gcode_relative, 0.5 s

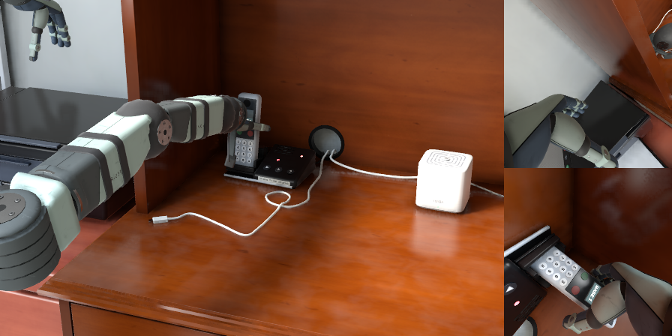R 832 -237 107, 82 -42 -40, 45 89 -2, 69, tips 12 0 104, 17 85 105, 3 79 105, -11 79 102. L 555 40 312, 0 0 -100, -100 0 0, 81, tips 13 10 103, 18 -89 104, 3 -89 105, -11 -90 102. Camera -675 -828 706, 85 34 -40, 36 -93 -1

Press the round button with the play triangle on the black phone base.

T1 G91 G1 X-15.1 Y11.2 Z10.9 A0.0 B0.0 C0.0 S80.3
T1 M100 (thumb) 1.0 -6.9 0.0
T1 M100 (index) -0.5 2.1 0.9
T1 M100 (middle) -0.1 7.2 1.3
T1 M100 (ring) -0.1 5.9 0.0
T2 G91 G1 X0.2 Y-0.3 Z-0.1
